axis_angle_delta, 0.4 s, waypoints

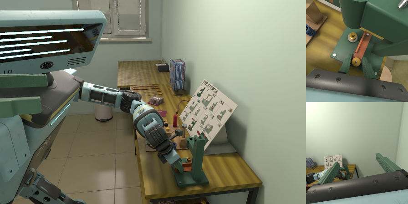R 332 -392 1317, 93 37 -7, 37 -93 2, 110. L 618 39 816, 47 19 -86, 37 -93 0, 32. Base. Camera 512 -693 1431, -1 92 -40, 100 1 1

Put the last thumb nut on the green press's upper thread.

right position: 0.0 0.0 0.0
left position: -1.0 -0.3 1.7; rotation: 0.33 0.26 -0.91 0.1; gripper: 3.6
base: 0.0 0.0 0.0
